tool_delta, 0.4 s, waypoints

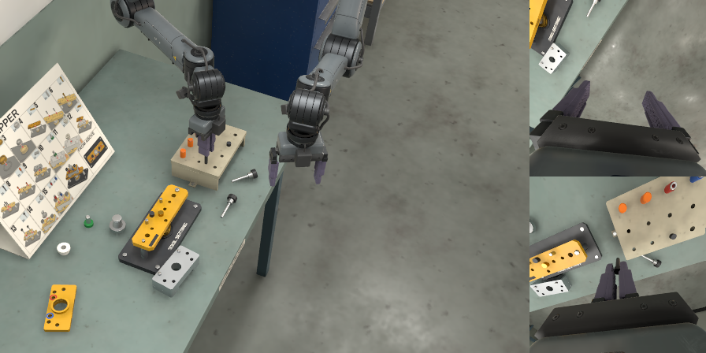R -41 1298 1352, 1 100 0, 51 0 86, 11. L 168 1168 1139, 0 100 0, 99 0 15, 94. Base. Camera 1461, 6 72 70, 100 -8 0

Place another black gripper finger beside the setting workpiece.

R489352496501500530489 L500500500 B500500500
